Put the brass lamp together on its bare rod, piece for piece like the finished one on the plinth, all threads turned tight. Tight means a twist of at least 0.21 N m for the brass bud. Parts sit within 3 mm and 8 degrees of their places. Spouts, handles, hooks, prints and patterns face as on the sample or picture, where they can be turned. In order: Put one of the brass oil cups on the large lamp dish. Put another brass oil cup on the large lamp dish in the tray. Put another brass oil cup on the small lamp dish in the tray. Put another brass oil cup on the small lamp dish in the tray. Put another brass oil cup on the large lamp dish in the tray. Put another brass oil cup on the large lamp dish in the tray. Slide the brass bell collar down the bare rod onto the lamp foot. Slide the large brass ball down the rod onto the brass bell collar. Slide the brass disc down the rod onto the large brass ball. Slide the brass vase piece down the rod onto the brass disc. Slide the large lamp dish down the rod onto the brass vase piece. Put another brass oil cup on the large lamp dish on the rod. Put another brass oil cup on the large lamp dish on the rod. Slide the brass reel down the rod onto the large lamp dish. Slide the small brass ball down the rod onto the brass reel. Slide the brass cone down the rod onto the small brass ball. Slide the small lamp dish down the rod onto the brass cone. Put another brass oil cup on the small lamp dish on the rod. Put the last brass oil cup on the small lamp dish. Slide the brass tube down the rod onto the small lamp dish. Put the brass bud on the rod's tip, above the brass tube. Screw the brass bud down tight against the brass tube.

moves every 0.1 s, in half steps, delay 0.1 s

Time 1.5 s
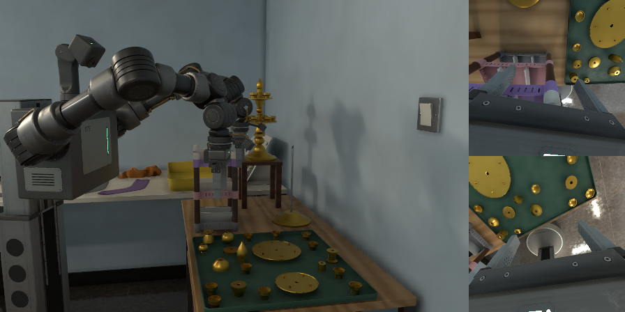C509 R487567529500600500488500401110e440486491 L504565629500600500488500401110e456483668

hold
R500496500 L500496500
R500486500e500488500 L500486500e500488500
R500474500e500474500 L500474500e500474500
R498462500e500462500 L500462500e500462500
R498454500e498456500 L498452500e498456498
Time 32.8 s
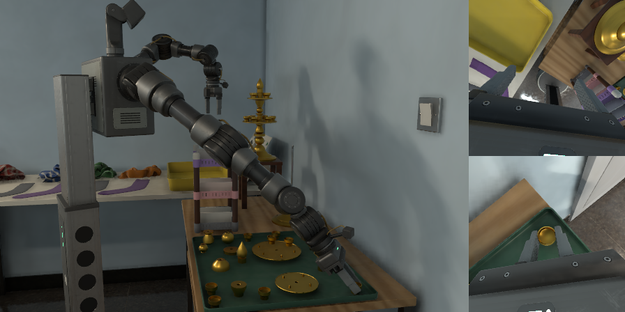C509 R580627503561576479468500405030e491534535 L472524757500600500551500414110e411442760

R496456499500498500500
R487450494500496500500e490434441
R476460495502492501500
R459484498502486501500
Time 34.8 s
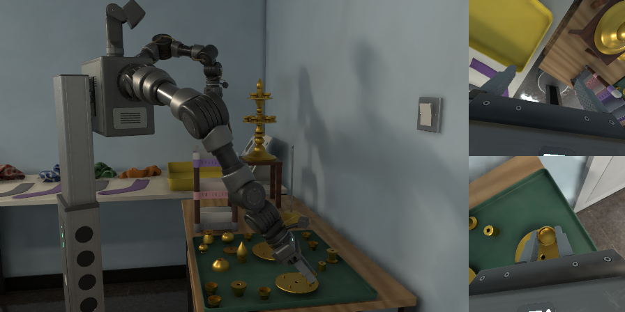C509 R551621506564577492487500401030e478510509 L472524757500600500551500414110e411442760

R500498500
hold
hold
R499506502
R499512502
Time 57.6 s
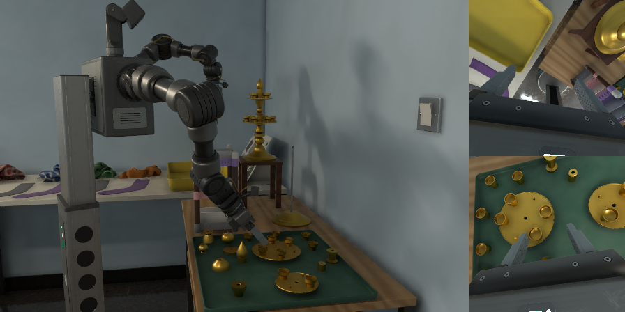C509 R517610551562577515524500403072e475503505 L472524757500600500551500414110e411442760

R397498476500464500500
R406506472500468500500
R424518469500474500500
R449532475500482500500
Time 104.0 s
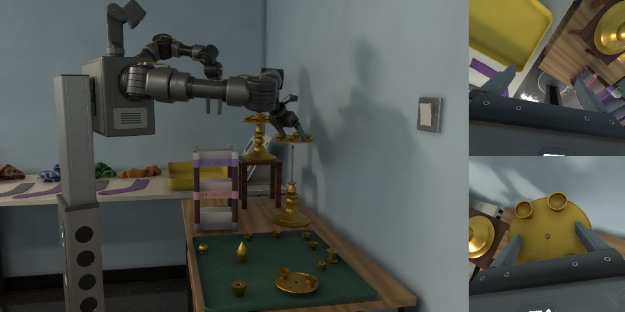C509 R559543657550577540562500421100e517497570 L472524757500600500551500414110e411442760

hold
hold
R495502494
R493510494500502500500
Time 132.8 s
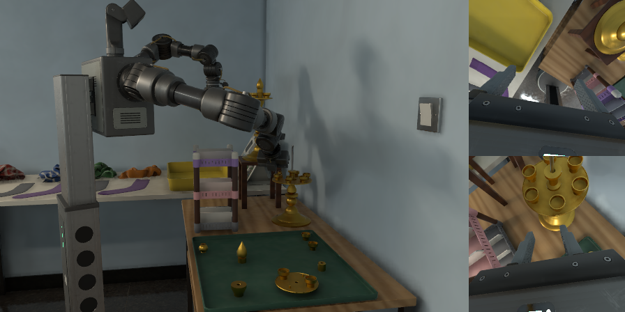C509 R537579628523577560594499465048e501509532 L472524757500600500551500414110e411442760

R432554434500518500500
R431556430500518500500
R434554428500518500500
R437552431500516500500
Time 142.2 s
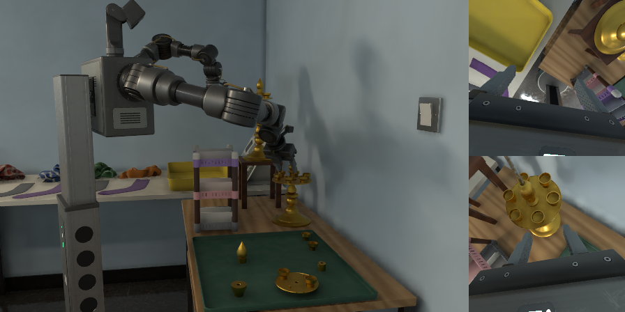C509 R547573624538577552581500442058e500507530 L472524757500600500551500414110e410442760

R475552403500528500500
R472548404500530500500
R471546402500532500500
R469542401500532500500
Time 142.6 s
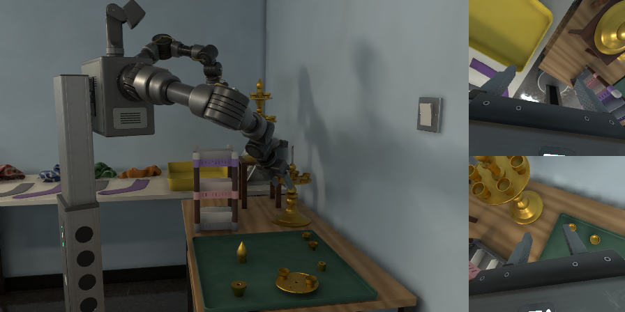C509 R542583606547577544569500427058e492506520 L472524757500600500551500414110e410442760

R465542400500532500500
R465538400500534500500
R463536399500536500500
R464534397500536500500
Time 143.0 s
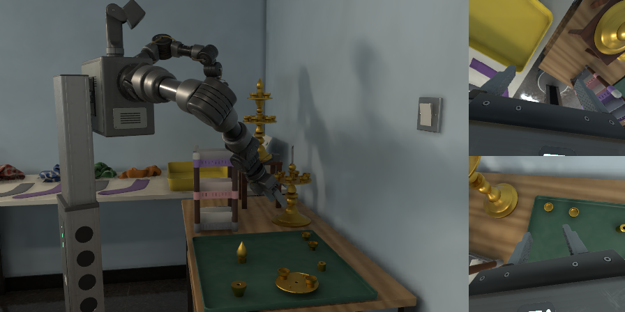C509 R535591584556577531548500413058e483502510 L472524757500600500551500414110e411442760

R460534396500536500500
R460532396501536498500
R460530396501536498500
R460528396500536500500
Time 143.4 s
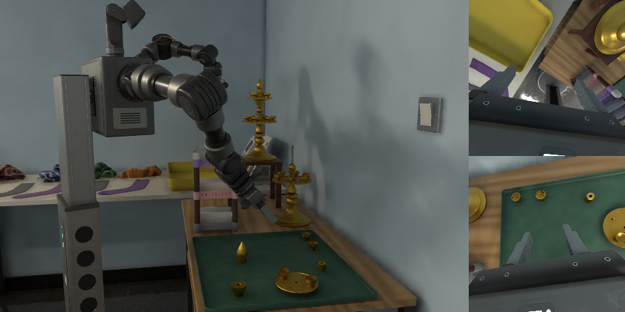C509 R527598562563577515524500403058e477498505 L472524757500600500551500414110e411442760

R458526396500536500500
R458524396500536500500
R458524396500536500500
R457522393498536499500
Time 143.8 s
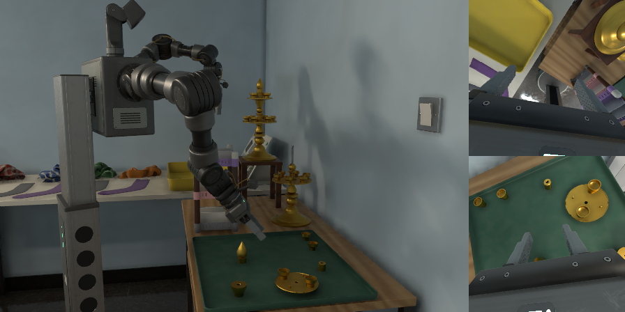C509 R518604540564577499497501400058e474496503 L472524757500600500551500414110e410442760

R456520395498534499500
R456518395500534500500
R455520397500534500500
R458528402500530500500
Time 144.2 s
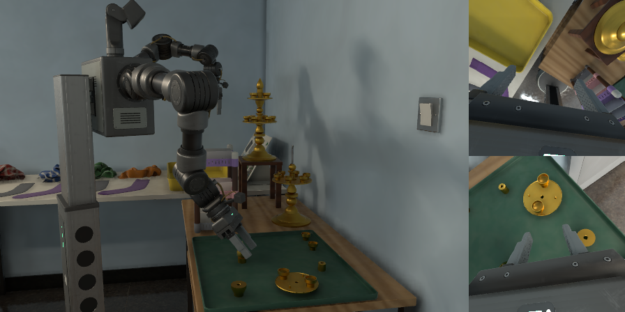C509 R507609514561577480469500405058e472495502 L472524757500600500551500414110e410442760

R463536412500528500500
R474540440500520500500
R484538468498510499500
R493524488498504501500
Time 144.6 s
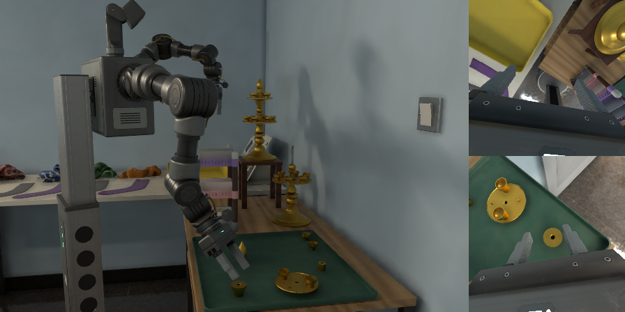C509 R502616501558576472456501410058e472499502 L472524757500600500551500414110e410442760

hold
hold
hold
R501516502
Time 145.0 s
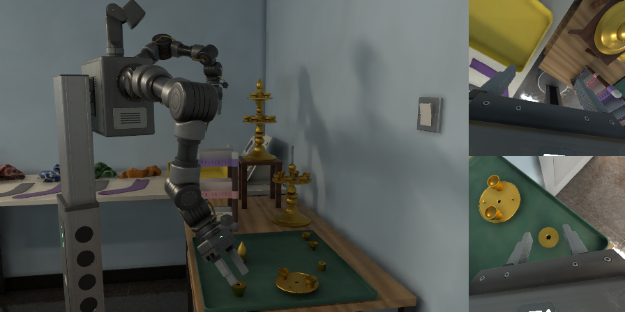C509 R501618500557577471455500411058e472502503 L472524757500600500551500414110e410442760

R503532503
R501536502e507532511
R500526500
R501514502
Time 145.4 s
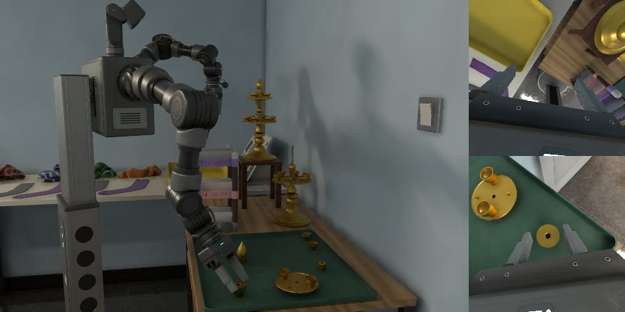C509 R502624500558577471455500411058e473508504 L472524757500600500551500414110e410442760

R498504501500500500500
hold
R498500499500500500460
R498500499500500500460
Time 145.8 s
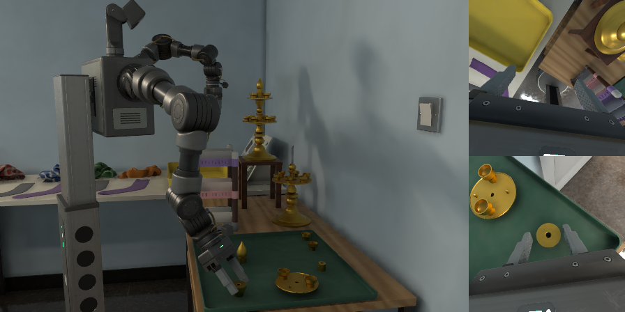C509 R502625501558576471455500411058e473509504 L472524757500600500551500414110e410442760

R500500500500500500460
hold
R500500500500500500460
R500500500500500500460
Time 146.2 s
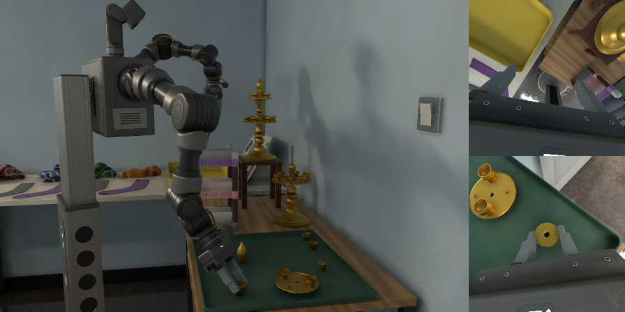C509 R502625501558576471455500411040e473509504 L472524757500600500551500414110e410442760

R500496500
R503476505500498500500
R510452515500496500500
R524436540500490500500
R537432565500482500500
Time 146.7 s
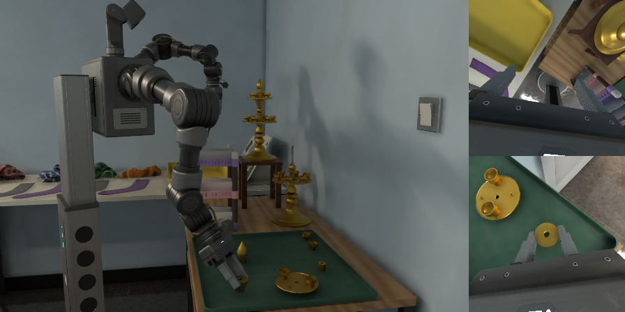C509 R503618503558577472457500410040e472501503 L472524757500600500551500414110e410442760

R548438583500476500500
R554452591501474498500
R558464594502474499500
R557470596502474501500
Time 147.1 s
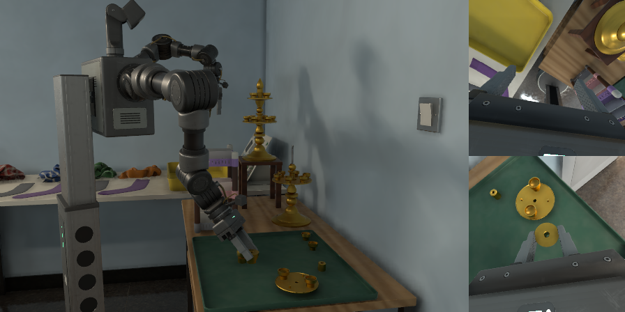C509 R512608518561577481471500404040e472495502 L472524758500600500551500414110e410442760

R556470600500472500500
R554470599500472500500
R551468603500470500500
R549468602500470500500
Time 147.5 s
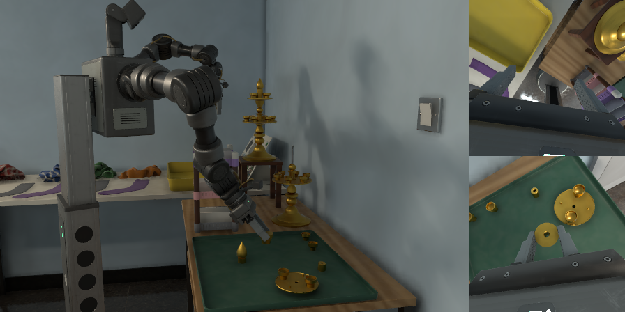C509 R525600542564577495493500400040e475495503 L472524757500600500551500414110e410442760

R545466601500470500500
R543462602500470500500
R539458601500470500500
R536456603502468499500
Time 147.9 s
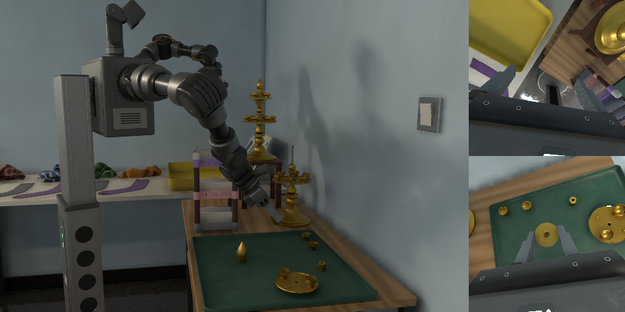C509 R534594560564577508513499401040e477497505 L472524757500600500551500414110e410442760

R534452602502466499500
R530450603500466500500
R528448602500468500500e538514534
R527448600500468500500e542512542
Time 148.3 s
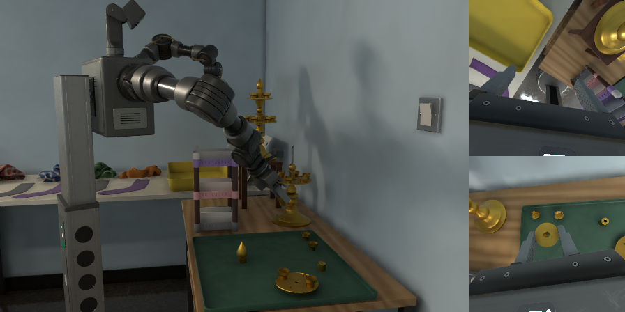C509 R541584582560576523536500407040e483501510 L472524757500600500551500414110e410442760

R525446599500470500500
R523446599500470500500
R524444597500474500500
R522440596500476500500
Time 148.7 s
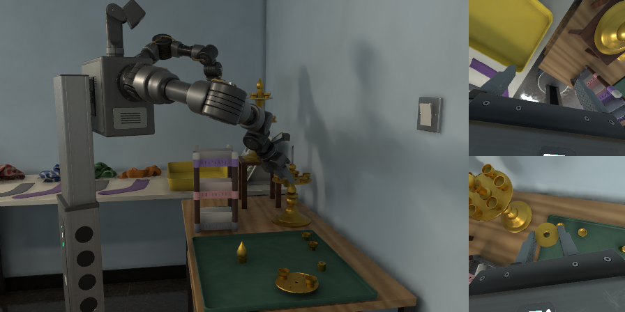C509 R547572606552576538559500419040e495504522 L472524757500600500551500414110e411442760

R520440596500478500500
R522438596500480500500
R520436594500482500500
R519436591500484500500e546482576
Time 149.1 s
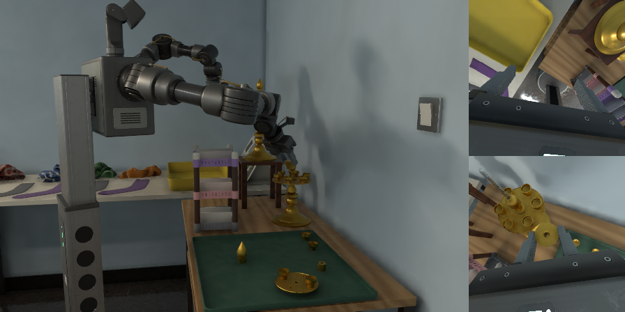C509 R551561624546577545569500428040e503505533 L472524757500600500551500414110e411442760

R519436591500486500500e544474578
R519436591501488498500
R519444589501488498500
R517456582500490500500
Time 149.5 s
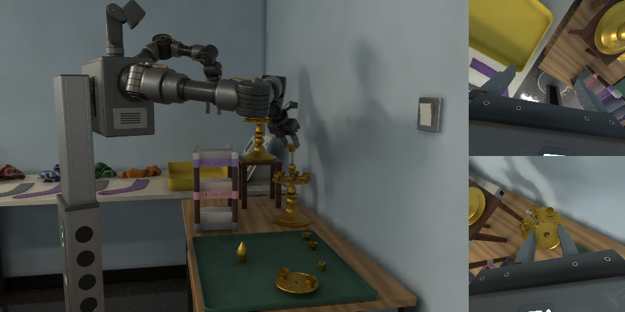C509 R556546646541576550578500437040e514499554 L472524757500600500551500414110e410442760

R513478562500492500500
R508498538
R502506515501498498500
hold
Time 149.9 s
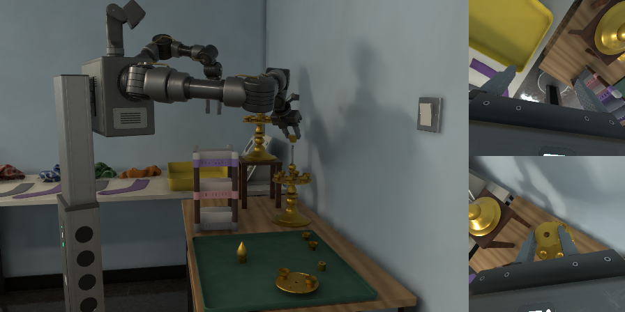C509 R558542657538577551580500441040e516498563 L472524758500600500551500414110e410442760

R499500498
hold
R500500500
R498510499
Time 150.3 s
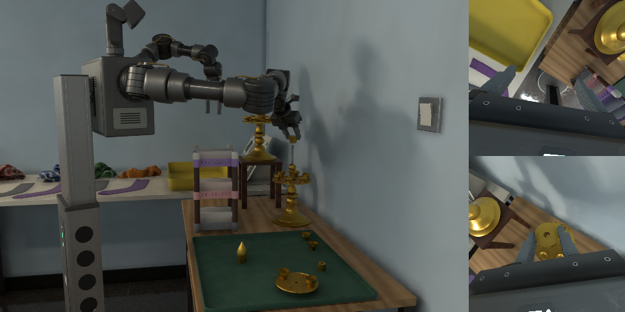C509 R558543657538576552581499441040e516498563 L472524757500600500551500414110e410442760

R496520499
R499526498
R501532498
R500548500
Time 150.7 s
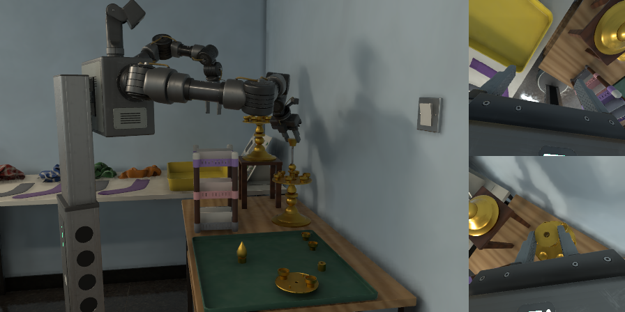C509 R558547657538576552581499441040e516501563 L472524757500600500551500414110e410442760

R500562500
R500564500
R498554499
R499540498
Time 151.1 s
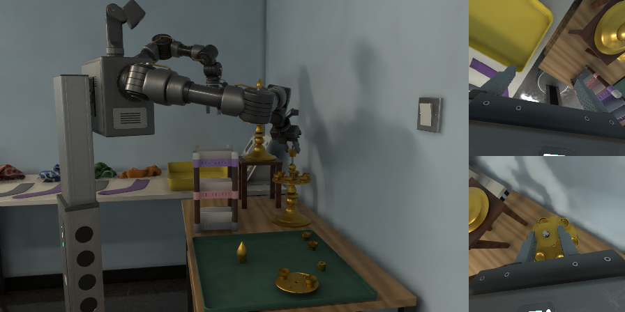C509 R558560657539577552581499441040e514509562 L472524757500600500551500414110e410442760

R500526500e499504498
R500512500e500498500
R500500500500500500500
hold
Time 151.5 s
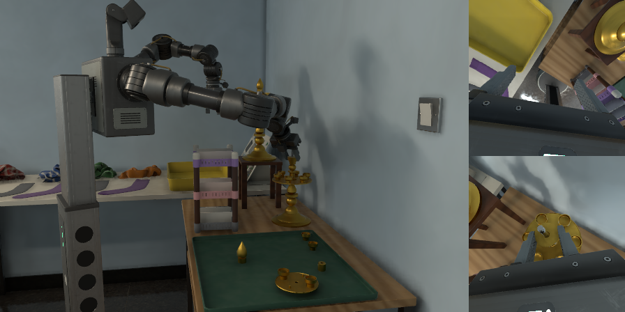C509 R558565657539576552581499441040e514510562 L472524757500600500551500414110e411442760

hold
R500502500499500502512
hold
hold
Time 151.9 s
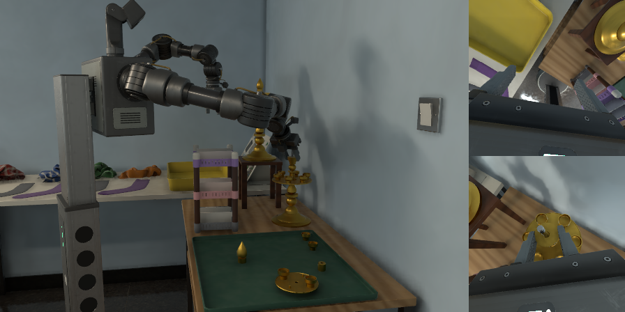C509 R558565657538577552581500441045e514510562 L472524757500600500551500414110e411442760

R500500500
hold
hold
R494490492
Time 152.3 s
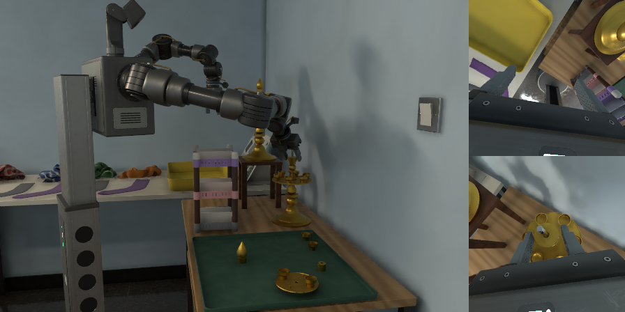C509 R558565657538577552581500441052e514510562 L472524757500600500551500414110e411442760

R484476476
R479466452500504500495
R478464427500510500500
R487480411500518500500
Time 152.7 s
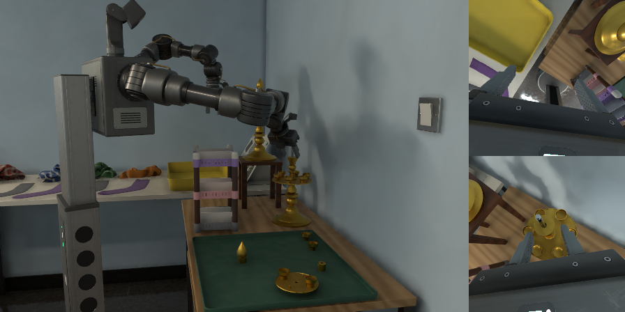C509 R555560650539577551579500439049e513508557 L472524758500600500551500414110e411442760

R504512403500524500500
R516540403500530500500
R526556405500532500500
R525560409500532500500
